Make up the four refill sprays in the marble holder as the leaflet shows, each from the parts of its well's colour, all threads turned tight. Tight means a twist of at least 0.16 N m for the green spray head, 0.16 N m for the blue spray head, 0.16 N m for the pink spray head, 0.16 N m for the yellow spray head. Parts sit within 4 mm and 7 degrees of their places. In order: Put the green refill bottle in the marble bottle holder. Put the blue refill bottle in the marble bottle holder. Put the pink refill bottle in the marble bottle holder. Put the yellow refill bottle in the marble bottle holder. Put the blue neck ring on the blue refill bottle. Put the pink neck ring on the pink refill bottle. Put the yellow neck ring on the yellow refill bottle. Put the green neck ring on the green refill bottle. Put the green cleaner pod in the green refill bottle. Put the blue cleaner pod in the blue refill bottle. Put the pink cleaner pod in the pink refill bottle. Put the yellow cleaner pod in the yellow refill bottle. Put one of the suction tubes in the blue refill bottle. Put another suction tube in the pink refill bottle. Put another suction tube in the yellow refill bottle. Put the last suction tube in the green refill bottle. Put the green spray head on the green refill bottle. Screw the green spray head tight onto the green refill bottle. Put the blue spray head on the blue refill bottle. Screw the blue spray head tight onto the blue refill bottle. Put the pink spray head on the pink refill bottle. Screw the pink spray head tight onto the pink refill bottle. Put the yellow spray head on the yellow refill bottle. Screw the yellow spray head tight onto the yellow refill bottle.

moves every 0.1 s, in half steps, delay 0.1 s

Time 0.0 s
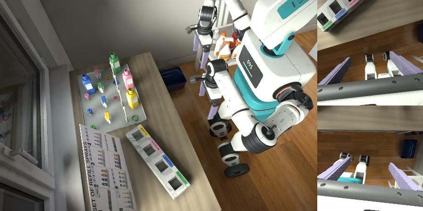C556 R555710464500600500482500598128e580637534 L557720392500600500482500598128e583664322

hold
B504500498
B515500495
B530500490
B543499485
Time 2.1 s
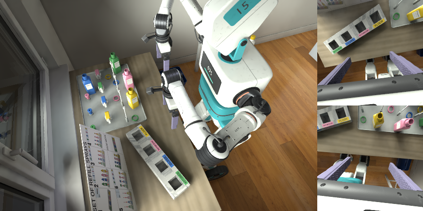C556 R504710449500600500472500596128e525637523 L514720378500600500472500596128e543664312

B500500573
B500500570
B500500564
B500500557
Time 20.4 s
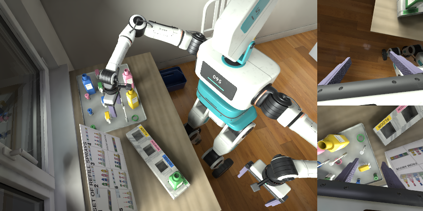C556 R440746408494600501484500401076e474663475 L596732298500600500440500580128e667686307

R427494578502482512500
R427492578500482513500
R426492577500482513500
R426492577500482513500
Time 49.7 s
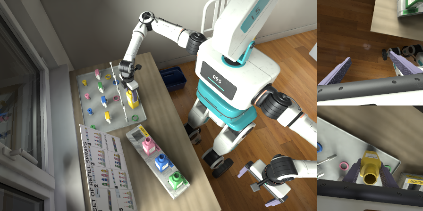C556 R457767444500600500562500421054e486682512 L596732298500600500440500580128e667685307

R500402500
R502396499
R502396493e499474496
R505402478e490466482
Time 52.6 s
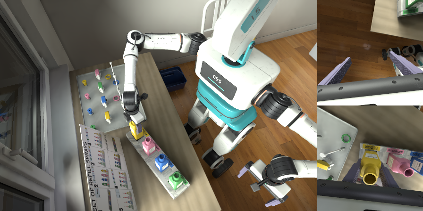C556 R469757384500600500561500421054e472673457 L596732298500600500440500580128e667686307

R500510500
R500512500
R500514500
R500510500
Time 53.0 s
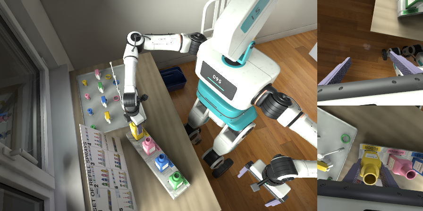C556 R469760384500600501561500421054e472674456 L596732298500600500440500580128e667686307

hold
hold
hold
R500520500
R500538500
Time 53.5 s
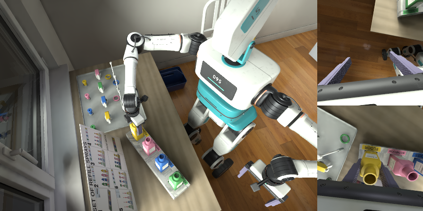C556 R469761384500600501561500421054e472675456 L596732298500600500440500580128e667686307

R500540500
R500530500
R500516500
hold
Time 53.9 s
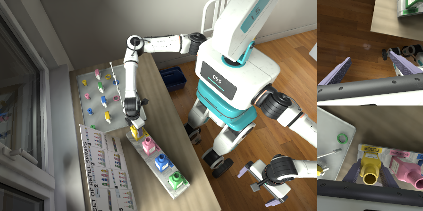C556 R469769384500600501561500421054e472679455 L596732298500600500440500580128e667686307

hold
hold
R500500500500500500511
hold
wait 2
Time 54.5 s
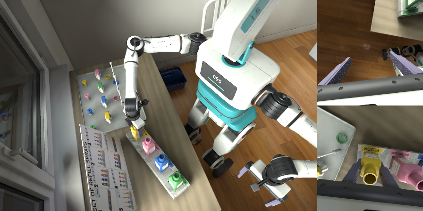C556 R469770384500600501561500421056e472679455 L596732298500600500440500580128e667686307

hold
hold
R500496500
R500474500
R500446500
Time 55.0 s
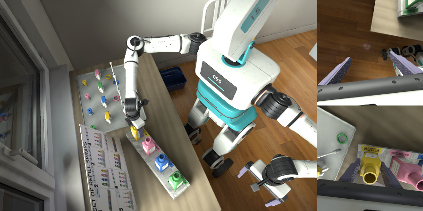C556 R469769384500600501561500421065e472679455 L596732298500600500440500580128e667686307

R500418503500502500500
R496404508500504500500
R487408529502514499500e505454535
R480424551502524499500e505460553
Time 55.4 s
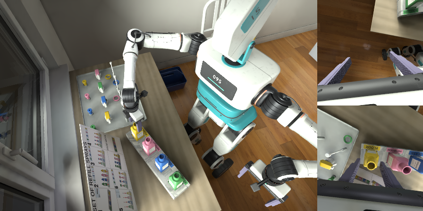C556 R468750385500600500559500419065e472672458 L596732298500600500440500580128e667686307

R472452567500532500500
R467478574500536500500
R466496578502536499500
R466504578502536499500
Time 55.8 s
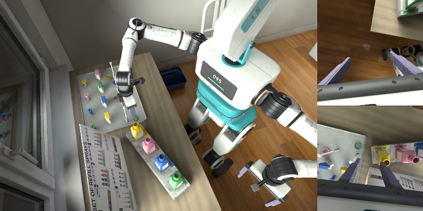C556 R462741400500600500537500407065e473666472 L596732298500600500440500580128e667685307

R466506578500536500500
R467506576500536500500
R467506576502536499500
R466506578503536500500
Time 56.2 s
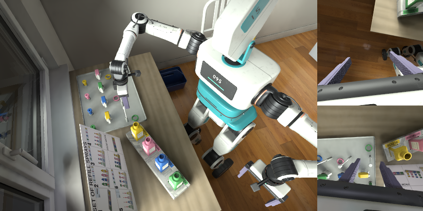C556 R455742417501600499510499400065e476669488 L596732298500600500440500580128e667685307

R466506578501536502500e522510557
R467506576500536500500e522510552
R466506575500536500500e522514549
R466506578501536502500
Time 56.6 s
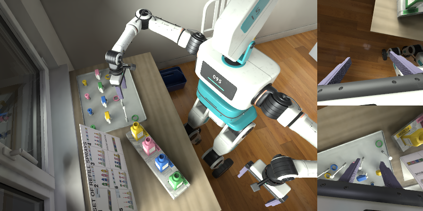C556 R446744437501600499478499402065e482673503 L596732298500600500440500580128e667686307

R466506578503536500500
R466506578503536500500
R466506578501536502500
R467504576500536500500
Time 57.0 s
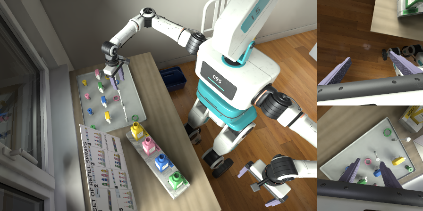C556 R440745452500600500455500411065e485676510 L596732298500600500440500580128e667686307

R467504576500536500500
R467506576501536502500
R464506576501536502500
R464508576500536500500
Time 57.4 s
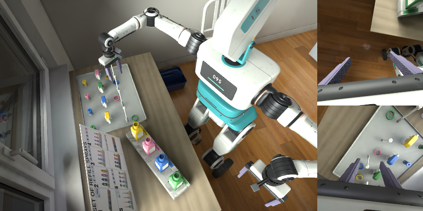C556 R433746469500600500432500426065e490680517 L596732298500600500440500580128e667686307

R467516576502536499500
R469526575503536500500
R471546565501530502500
R477568553501524502500
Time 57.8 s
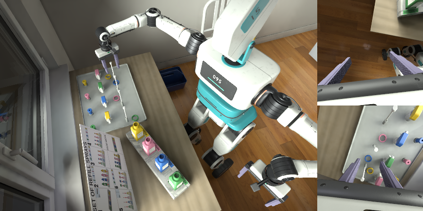C556 R425751486500600500415500448065e492682519 L596732298500600500440500580128e667686307

R486580533501516502500
R493584514
R497586505
R498582501
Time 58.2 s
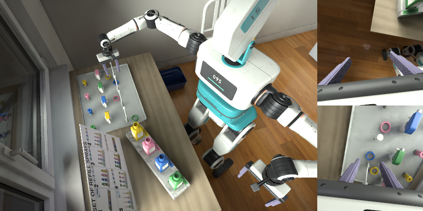C556 R423769492500600500410500456065e491684518 L596732298500600500440500580128e667686307

R500566500
R500546500
R500522500
R500506500
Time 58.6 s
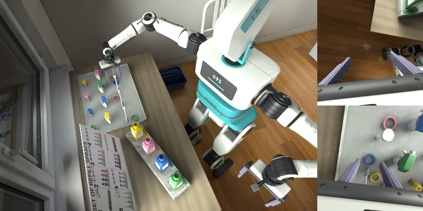C556 R423782492500600500410500456065e489686515 L596732298500600500440500580128e667686307

hold
hold
R500516500500502500493
R502530499
R502534499
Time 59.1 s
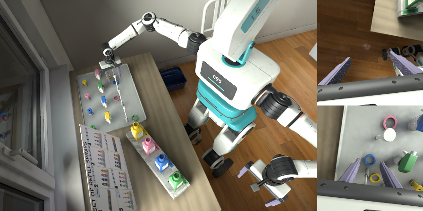C556 R423783492500600500410500456065e488687515 L596732298500600500440500580128e667685307

R499528498
R500522500
R500518500
hold
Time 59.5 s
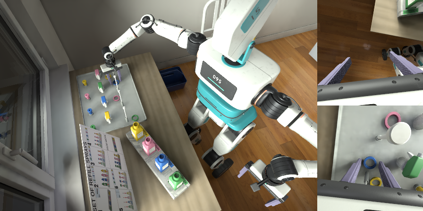C556 R423790492500600500410500457058e486688512 L596732298500600500440500580128e667685307

hold
hold
R500500500500500500460
R500500500500500500460
R500500500500500500460
